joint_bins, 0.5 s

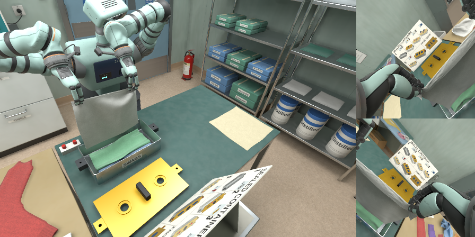R joints 135 95 -90 117 -113 94 -157, 483 -274 1137, 1 0 -100, 100 0 1, 0, tips 13 35 103, 19 45 105, 4 44 104. L joints 151 33 -100 90 127 -86 111, 487 -80 1121, 1 0 -100, -100 0 -1, 0, tips 11 -34 104, 20 -39 105, 3 -44 105. Torso joints 170. Base. Camera 1072 -375 1517, -55 53 -65, 65 76 6

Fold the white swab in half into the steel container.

111 133 126 144 122 108 147 0 128 128 128 128 128 128 128 128 128 117 124 122 139 107 142 138 0 128 128 128 128 128 128 128 128 128 128 128 128 128
